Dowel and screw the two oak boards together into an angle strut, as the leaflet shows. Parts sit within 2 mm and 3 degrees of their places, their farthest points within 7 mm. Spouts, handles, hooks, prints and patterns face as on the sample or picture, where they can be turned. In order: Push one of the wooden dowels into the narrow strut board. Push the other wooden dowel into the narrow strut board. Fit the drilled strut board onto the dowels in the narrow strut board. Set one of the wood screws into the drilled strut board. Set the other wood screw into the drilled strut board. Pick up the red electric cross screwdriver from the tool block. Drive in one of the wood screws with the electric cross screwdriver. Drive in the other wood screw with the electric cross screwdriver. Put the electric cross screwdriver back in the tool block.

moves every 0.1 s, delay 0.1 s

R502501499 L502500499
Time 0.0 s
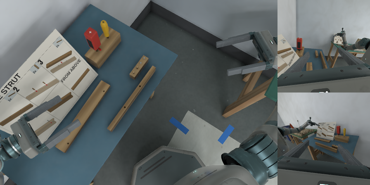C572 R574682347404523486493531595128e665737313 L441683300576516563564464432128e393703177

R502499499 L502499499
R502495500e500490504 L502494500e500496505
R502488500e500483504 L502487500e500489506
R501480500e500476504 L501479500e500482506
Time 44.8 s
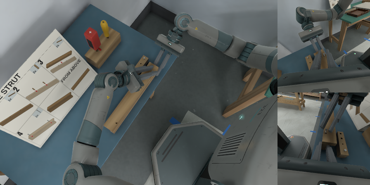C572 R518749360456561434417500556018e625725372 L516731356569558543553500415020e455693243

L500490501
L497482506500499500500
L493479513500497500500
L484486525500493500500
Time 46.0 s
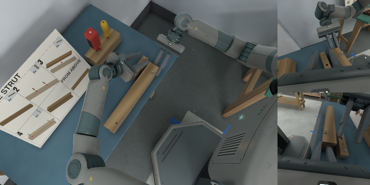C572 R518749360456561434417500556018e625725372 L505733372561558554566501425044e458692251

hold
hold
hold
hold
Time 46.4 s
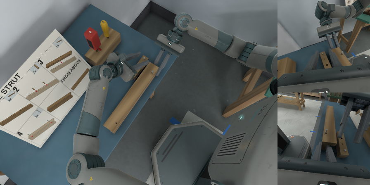C572 R518749360456561434417500556018e625725372 L505733372560558554566501425044e458692251

hold
hold
L502503503
L504505507500500499500
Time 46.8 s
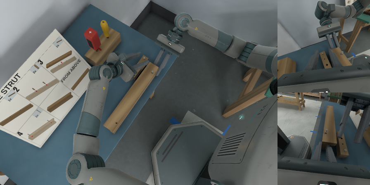C572 R518749360456561434417500556018e625725372 L505733373560558554567501425044e458692251

L506509512
L507512514499500499500
L507514512
L505514507
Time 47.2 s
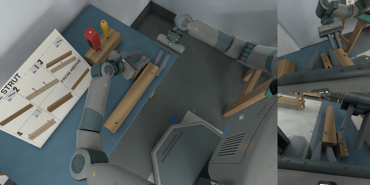C572 R518749360456561434417500556018e625725372 L506736377561558554566500425044e460693255

L503513503
L501512501
L501508500
L500504499
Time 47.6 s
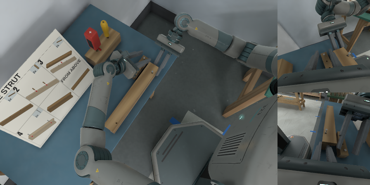C572 R518749360456561434417500556018e625725372 L507740378561558554566499425044e462695257

hold
L500501499500500500460
L500501499500500500460
L500501499500500500471
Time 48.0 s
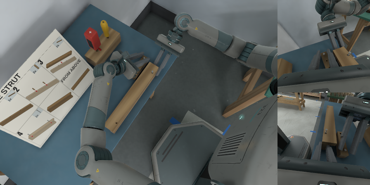C572 R518749360456561434417500556018e625725372 L507741378561558554566499425006e463696257

hold
hold
hold
hold
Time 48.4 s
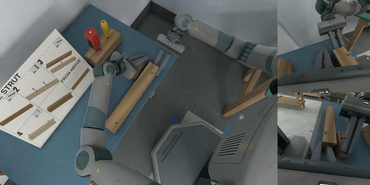C572 R518749360456561434417500556018e625725372 L507741378561558554566499425006e463696257

L501494499
L501486499
L500474500
L499466498
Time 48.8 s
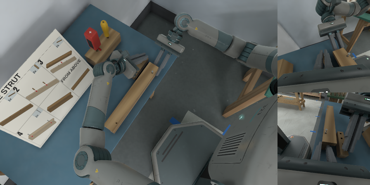C572 R518749360456561434417500556018e625725372 L507737378561558554567499425006e461694257

L494461489500498500500
L488461478501497500500
L480468464500495500500
L473476454500495500500
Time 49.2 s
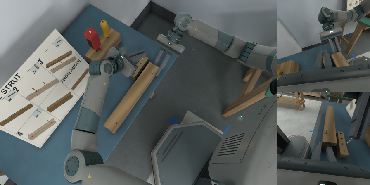C572 R518749360456561434417500556018e625725372 L504725374559558556569500427006e456689253

L470487446500495500500
L468494441500496500500
L468499439499497500500
L467499439499497500500
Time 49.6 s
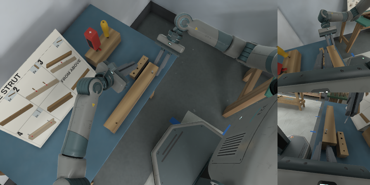C572 R518749360456561434417500556018e625725372 L494720355555559559573500432006e449686234

L468501439499496500500
L468501439499496500500e496487435
L469501439500495500500e500485435
L470502440500495500500
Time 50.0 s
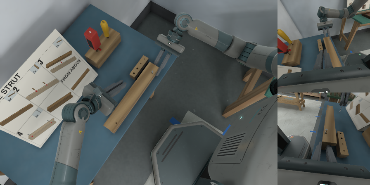C572 R518749360456561434417500556018e625725372 L481720331551559562577500436006e447681204

L473502442501494499500
L477503447501494499500
L483503459501495499500
L489502472
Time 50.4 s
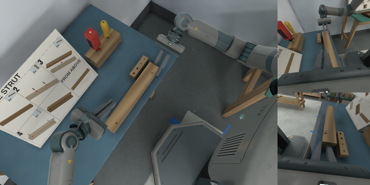C572 R518749360456561434417500556018e625725372 L472720313547558566582500442006e450677183

L495502485500498500500
hold
hold
hold
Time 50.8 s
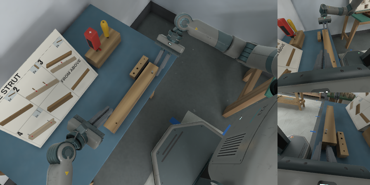C572 R518749360456561434417500556018e625725372 L470721309546558567583500444006e451676180

hold
hold
hold
hold
hold
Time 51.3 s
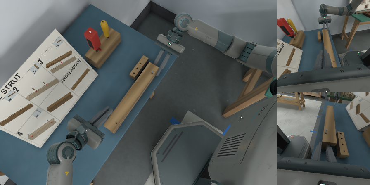C572 R518749360456561434417500556018e625725372 L470721309546558567583500444006e451676179

hold
hold
hold
hold
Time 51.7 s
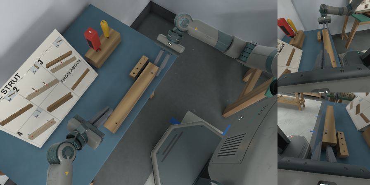C572 R518749360456561434417500556018e625725372 L470721309546558567583500444006e451676179

hold
L504502495
L508504488
L515507479
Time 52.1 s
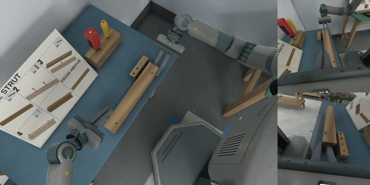C572 R518749360456561434417500556018e625725372 L470721309546558567583500444006e451676179

L519509474
L516511477500501500500
L511512486
L505514494
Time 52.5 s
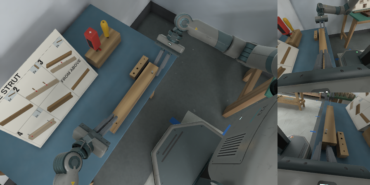C572 R518749360456561434417500556018e625725372 L475724301546558567583500444006e455674172

L503515498
L502516499
L501515500
L501510500
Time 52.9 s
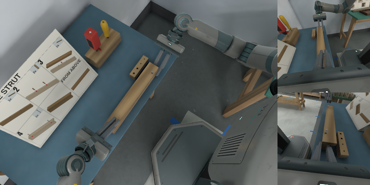C572 R518749360456561434417500556018e625725372 L477729299546558567582500443006e456677171

L501505500
hold
hold
hold
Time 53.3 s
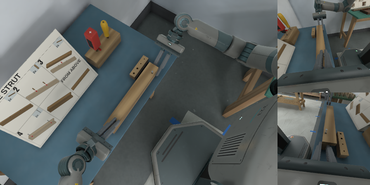C572 R518749360456561434417500556018e625725372 L477731299546558567582500443006e456677171

L501501500500500500514
hold
hold
hold
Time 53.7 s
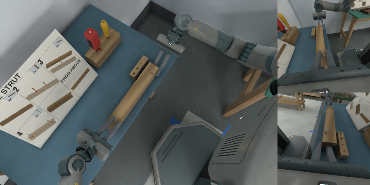C572 R518749360456561434417500556018e625725372 L477731299546558567582500443020e456677171

hold
hold
hold
hold
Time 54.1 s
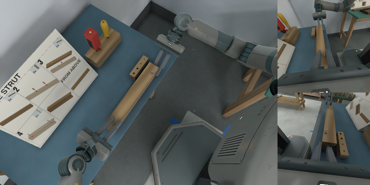C572 R518749360456561434417500556018e625725372 L477731299546558567582500443020e456677171

L501500500
hold
L501500501
hold
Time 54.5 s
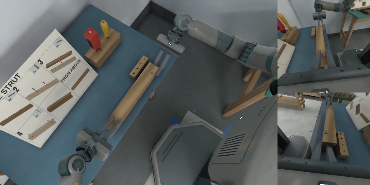C572 R518749360456561434417500556018e625725372 L477731299546558567582500443020e456677171

hold
hold
hold
hold
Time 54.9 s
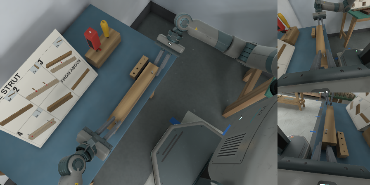C572 R518749360456561434417500556018e625725372 L477731300546558567582500443020e456677171

hold
L501494500
L500487502
L496479512
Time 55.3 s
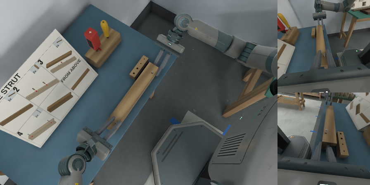C572 R518749360456561434417500556018e625725372 L477730300546558567582500443020e456677171

L492475525
L487474541499499501500e481498538
L483475551499499501540
L481476557498499501540
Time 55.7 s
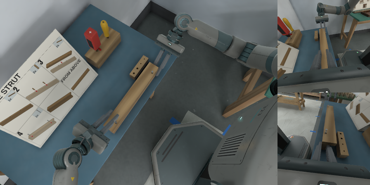C572 R518749360456561435417500556018e625725372 L474722307546558567582500443020e452676178

L480477559499499501531
L480477559499499501500
L480477558499499501500
L480476558499499501500
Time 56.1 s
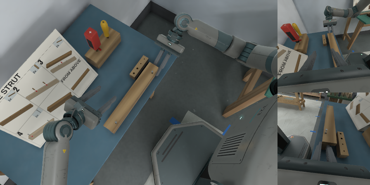C572 R518749360456561434417500556018e625725372 L466713330545560566583499444066e445676203

L480477559499499502500
L480477559499499502500
L480477559499499502500
L479477558499498501500
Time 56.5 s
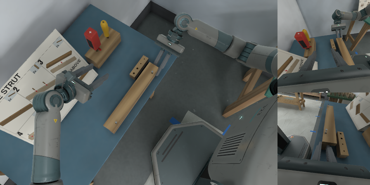C572 R518749360456561435417500556018e625725372 L458705350544562565583499444066e442672225

L480477558499498501500
L481478555
L483480550499499502500
L486485539
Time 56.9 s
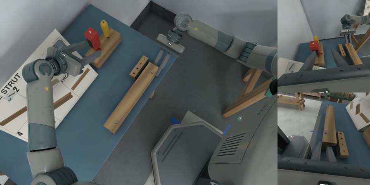C572 R518749360456561434417500556018e625725372 L452698368544563565583499445066e443667242

L491490526
L495495513
hold
hold
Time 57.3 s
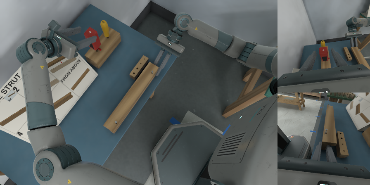C572 R518749360456561435417500556018e625725372 L448693380542564564584500445066e445662255

hold
hold
hold
hold
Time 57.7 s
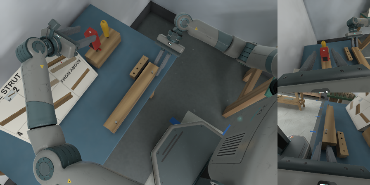C572 R518749360456561435417500556018e625725372 L448693380542564565584500446066e445662255

hold
L500501498
hold
hold
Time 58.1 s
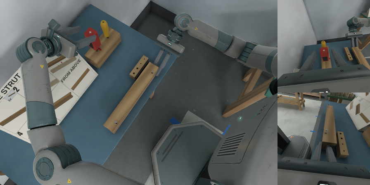C572 R518749360456561434417500556018e625725372 L448693380542564565584500446066e445662255

hold
hold
hold
hold
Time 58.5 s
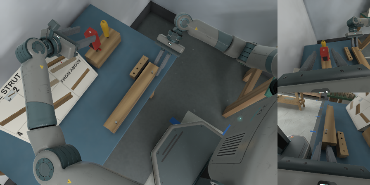C572 R518749360456561434417500556018e625725372 L448693379542564565584500446066e445662255

hold
hold
hold
hold
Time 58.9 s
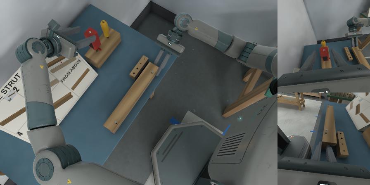C572 R518749360456561434417500556018e625725372 L448693379542564565584500446066e445662255

L502505501
L503510503
L505521506500501500500
L507529508
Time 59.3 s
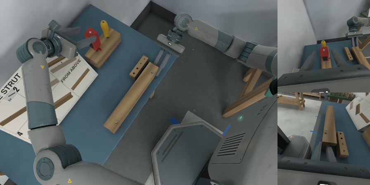C572 R518749360456561434417500556018e625725372 L448694380542564565584500446066e445663255

L508535509500502500500
L508535510
L507530508
L505525506
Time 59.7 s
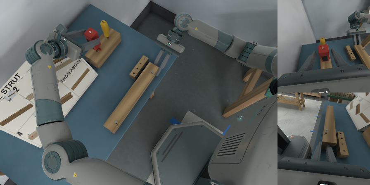C572 R518749360456561434417500556018e625725372 L451705383544563564583500444066e449668259

L504519505
L503515503
L502509502
hold
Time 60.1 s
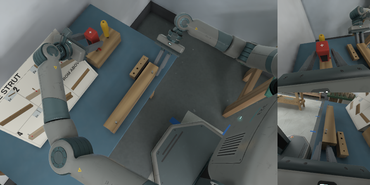C572 R518749360456561434417500556018e625725372 L452713385544563564583500444066e451672262

hold
L501500499500500501460
L501500499500500500460
L501500499500500500460
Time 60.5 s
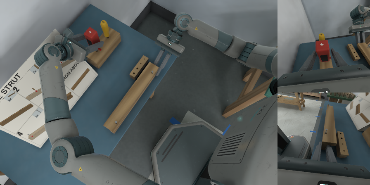C572 R518750360456561434417500556018e625725372 L452714386543564564583500444043e451672262

L501500499500500500490
L501500499500500500490
L501500499500500500490
hold
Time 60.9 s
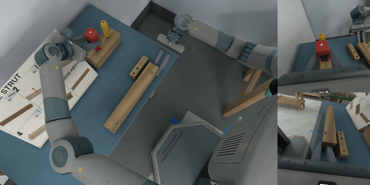C572 R518749360456561434417500556018e625725372 L452714386543564564583500444041e451672262

hold
hold
hold
hold
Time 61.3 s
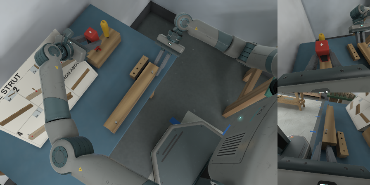C572 R518749360456561434417500556018e625725372 L452714386543564564583500444041e451672262

hold
hold
hold
L501493499
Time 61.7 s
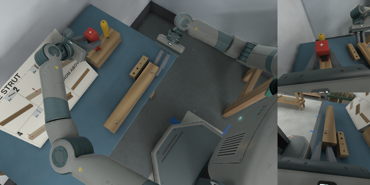C572 R518750360456561434417500556018e625725372 L452714386543564564583500444041e451672262

L501485499
L501469499
L501457499
L501448499
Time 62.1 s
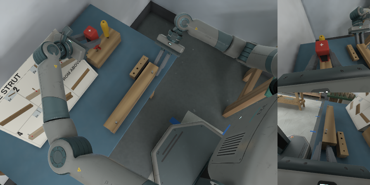C572 R518750360456561434417500556018e625725372 L452709386543564564583500444041e450670262

L504447497
L518458492
L534472485
L550485479500499500500e489499472
